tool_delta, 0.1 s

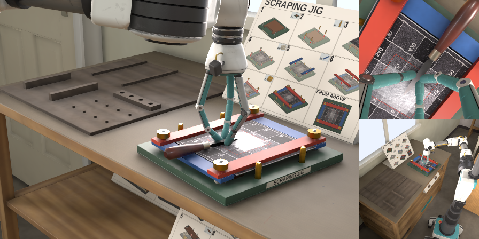R 89 459 1085, -2 100 -2, -65 0 76, 6, tips 0 -13 199, 2 6 198, -8 5 199. Base. Camera 508, 0 36 93, 100 0 0

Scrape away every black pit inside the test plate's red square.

R507464504498501529494t500507498i496493497m505496498 B500500501
